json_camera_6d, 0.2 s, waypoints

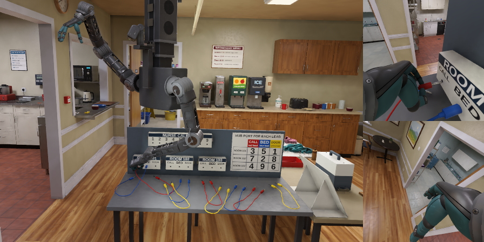R -646 -473 1578, -3 98 19, -71 12 -70, 96, tips 15 -12 123, 21 106 124, 4 106 125, -13 107 122. L -326 356 1963, -3 76 65, 100 3 1, 2, tips 15 -36 105, 18 -59 107, 6 -46 62, -10 -43 55. Base. Camera 812, 3 -98 -19
{"right": {"position": [-0.646, -0.473, 1.578], "rotation": [0.707, 0.154, -0.690, -0.706, 0.119, -0.698], "gripper": 0.096, "thumb": [0.015, -0.012, 0.123], "index": [0.021, 0.106, 0.124], "middle": [0.004, 0.106, 0.125], "ring": [-0.013, 0.107, 0.122]}, "left": {"position": [-0.326, 0.356, 1.963], "rotation": [0.009, -0.653, 0.757, 1.000, 0.026, 0.010], "gripper": 0.002, "thumb": [0.015, -0.036, 0.105], "index": [0.018, -0.059, 0.107], "middle": [0.006, -0.046, 0.062], "ring": [-0.010, -0.043, 0.055]}, "base": [0.000, 0.000, 0.000]}

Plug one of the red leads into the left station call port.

{"right": {"position": [-0.646, -0.473, 1.579], "rotation": [0.707, 0.154, -0.690, -0.707, 0.118, -0.698], "gripper": 0.096, "thumb": [0.015, -0.012, 0.123], "index": [0.021, 0.106, 0.124], "middle": [0.004, 0.106, 0.125], "ring": [-0.013, 0.107, 0.122]}, "left": {"position": [-0.327, 0.356, 1.967], "rotation": [0.008, -0.654, 0.757, 1.000, 0.027, 0.013], "gripper": 0.000, "thumb": [0.017, -0.045, 0.101], "index": [0.021, -0.049, 0.101], "middle": [0.006, -0.046, 0.062], "ring": [-0.010, -0.043, 0.055]}, "base": [0.000, 0.000, 0.000]}
